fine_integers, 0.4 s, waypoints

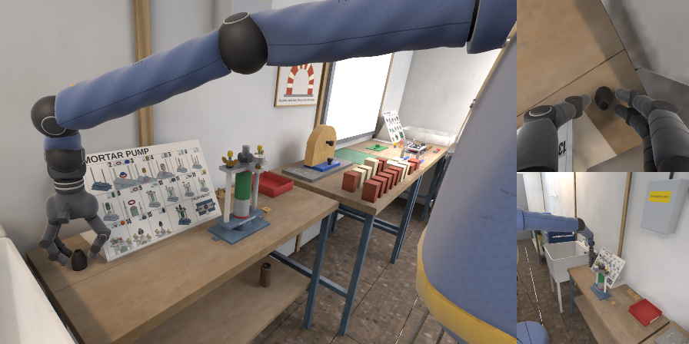R 884 188 44, -1 0 -100, 57 82 -1, 39, tips 0 -32 176, 15 30 178, -15 30 178. Base. Camera 149 402 528, 59 -74 -33, -76 -65 9
88434,18773,4368,-9352,-29894,73,3927,0,-3165,17606,1517,3004,17798,-1517,3019,17757,0,0,0

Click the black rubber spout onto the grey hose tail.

88401,18711,3107,-9355,-29925,51,3952,0,-3179,17603,1517,3020,17791,-1517,3035,17750,-2,-3,0
